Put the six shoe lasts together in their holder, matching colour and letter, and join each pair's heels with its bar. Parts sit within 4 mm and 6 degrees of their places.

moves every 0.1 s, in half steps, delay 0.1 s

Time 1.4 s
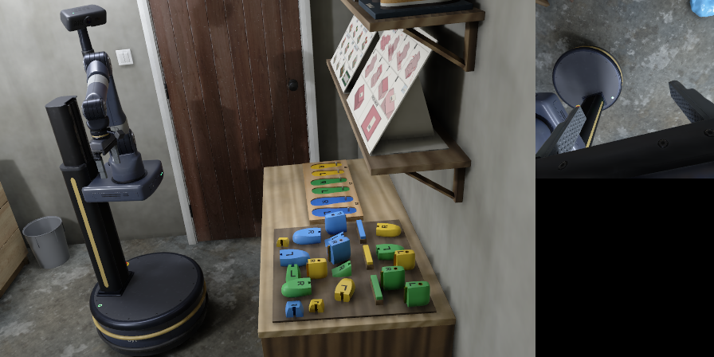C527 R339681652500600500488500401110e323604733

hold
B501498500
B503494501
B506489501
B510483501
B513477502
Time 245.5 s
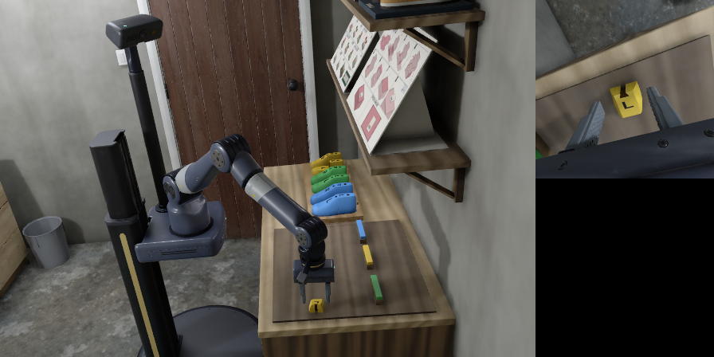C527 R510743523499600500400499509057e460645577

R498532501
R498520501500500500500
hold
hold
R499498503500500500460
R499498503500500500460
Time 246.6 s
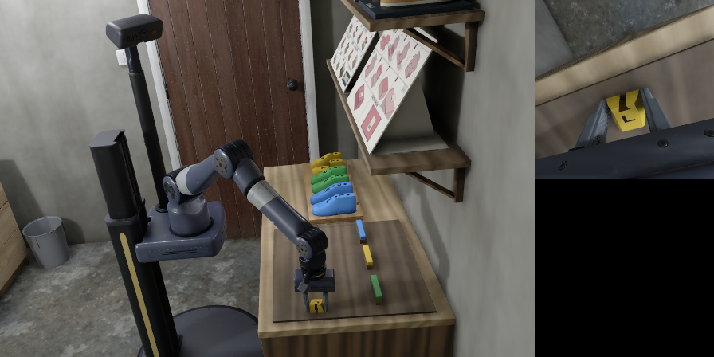C527 R510748523500600500400500510042e460647576

hold
hold
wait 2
R499484503
R500464506
R503440522500494500500
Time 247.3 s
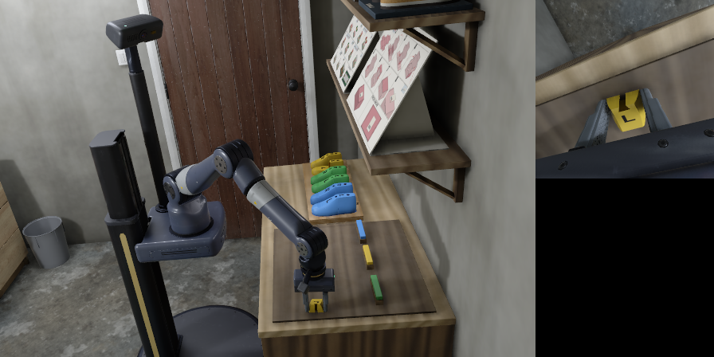C527 R510747523500600500400500510041e460647576

R506426542501490502500
R508420563500486500500
R509428577500484500500
R511440589500480500500
R513456597501478502500
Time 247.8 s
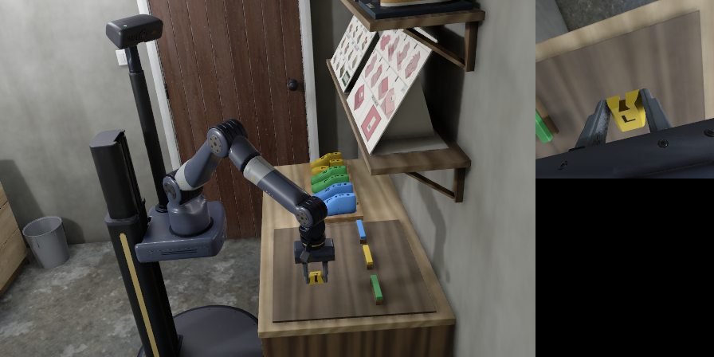C527 R512729536500600500400500500041e457633587

R513476603501478502500
R514492605502476499500
R514498605502476499500
R514498605500476500500
R514498605500476500500
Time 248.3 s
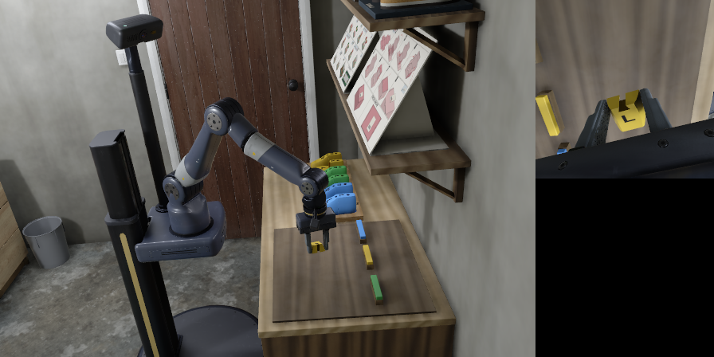C527 R517723563500600500402500478041e455623603

R514498605502476499500
R513500603502478499500
R514498605502476499500
R514498605500476500500
R515498602500478500500
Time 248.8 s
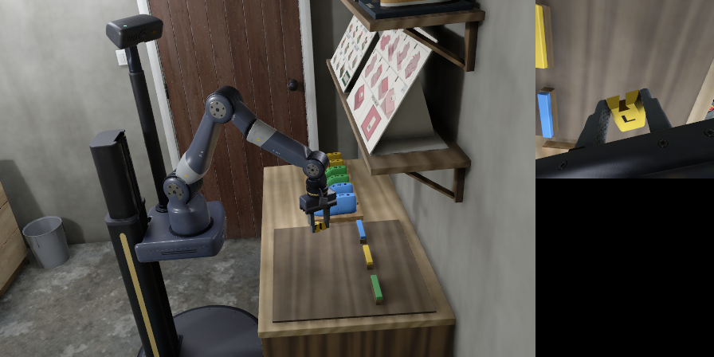C527 R521723592500600500410500456041e455618616

R515500607502476499500
R514500605502476499500
R513498603500476500500
R514498605500476500500
R514498605502476499500
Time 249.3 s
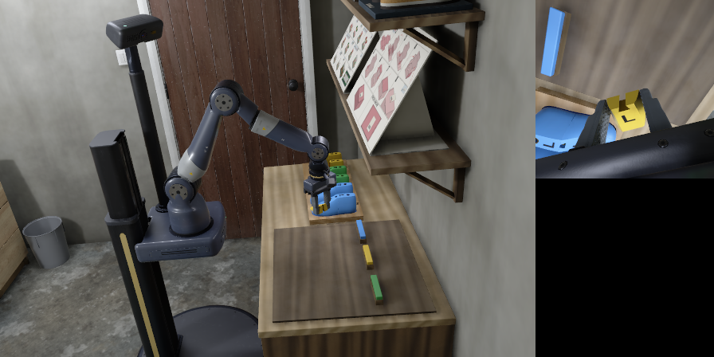C527 R526723624500600499423499436041e457617631

R513500603502476499500
R513500603502476499500
R514500605500478500500
R515498602500478500500
R515498602503476501500
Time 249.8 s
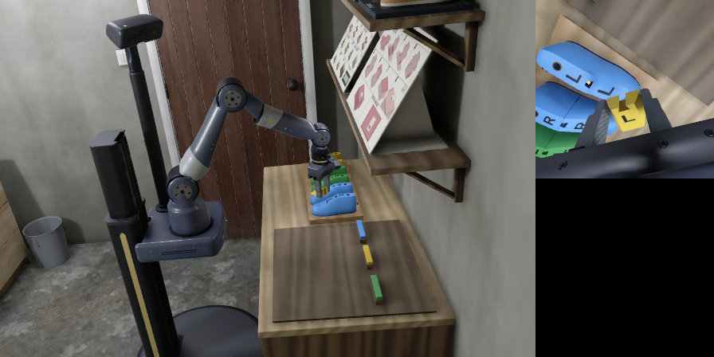C527 R530723650500600499438499422041e459619641

R515498602502476499500
R513500603502476499500
R514498605502476499500
R515498602500476500500
R515498602500476500500
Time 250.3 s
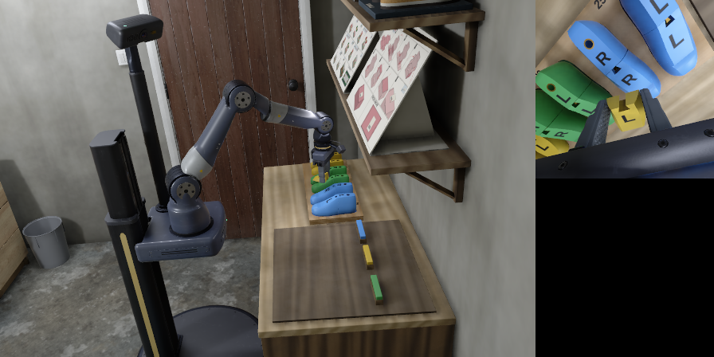C527 R535723681499600500459500409041e465627657

R514500605502476499500
R513498603502476499500
R513498603502476499500
R515498602502478499500
R515500602500478500500
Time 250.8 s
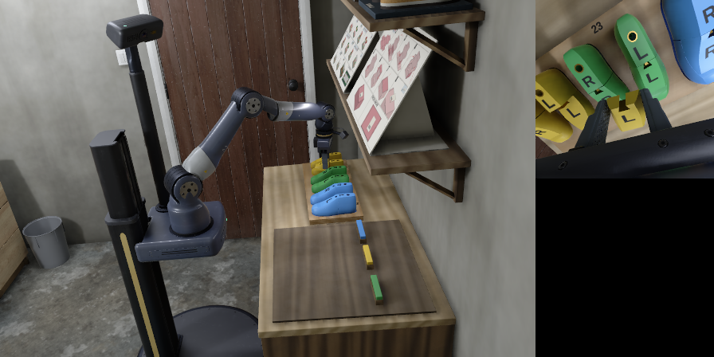C527 R540723710499600500481500402041e470641672

R513500595500478500500
R511500585502480499500
R508504556502486499500
R504510530501492497500
R500506513
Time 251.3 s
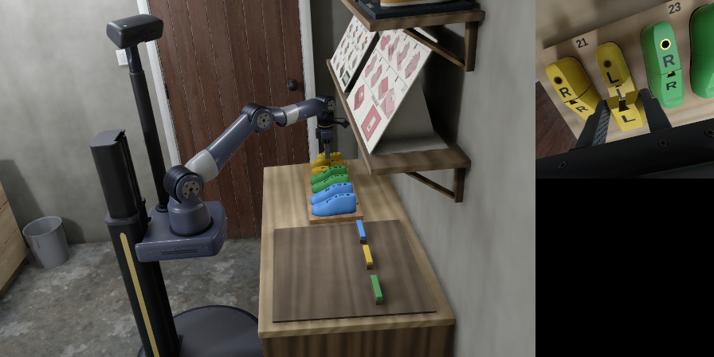C527 R543724731499600499497499400041e474657682

hold
hold
hold
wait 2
R498498494
hold
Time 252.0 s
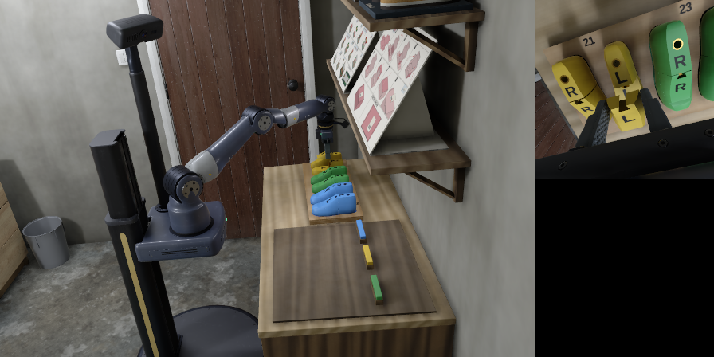C527 R543725732500600500498500400041e474659683

hold
hold
R497510497501500502500
R497522497501498502500
R499530496
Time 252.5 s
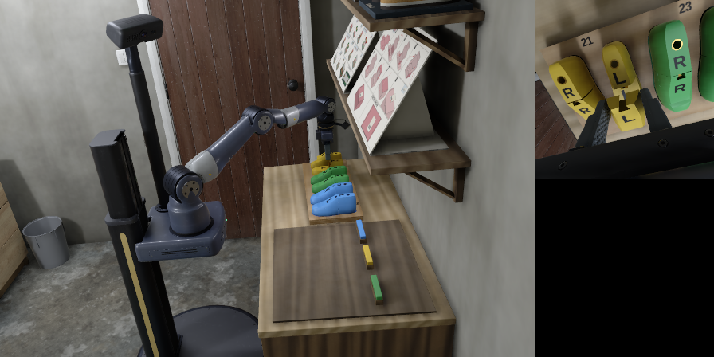C527 R543727732499600500498500400041e475659683

R497528499
R497524499
R499520498500500500500
R499522498
R499524498
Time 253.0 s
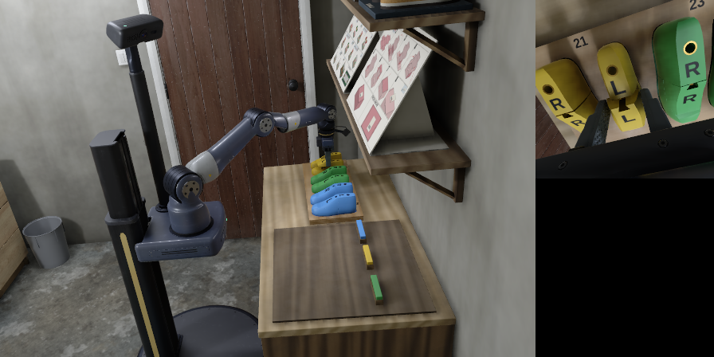C527 R543734732499600500499500400041e476661684

R497520497
R499512496
R499504498
hold
hold
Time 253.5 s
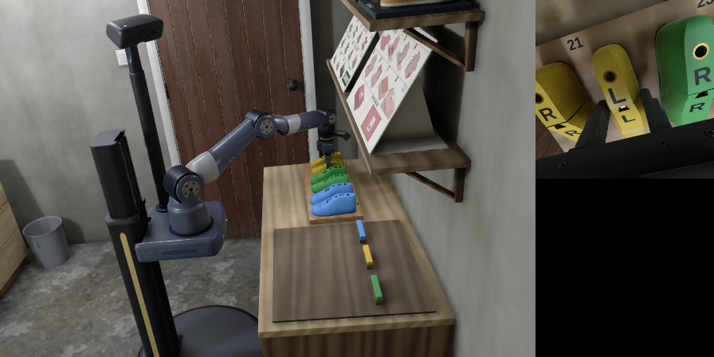C527 R543738732499600500499500400041e476663684

R497500499500500500512
hold
hold
hold
R499488498
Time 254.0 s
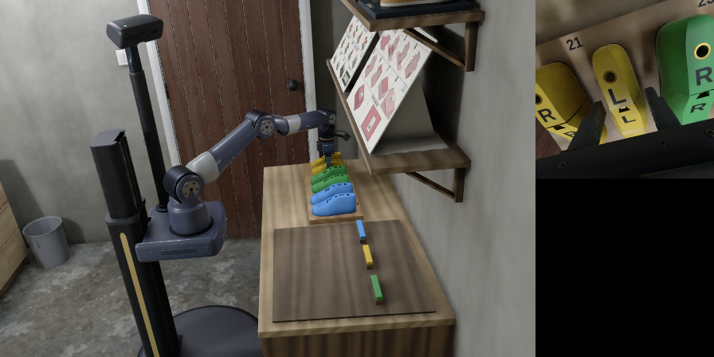C527 R543739732499600500499500400053e476663684

R499474498
R497456499
R497440499
R497442486500498500500
R501458466500492500500
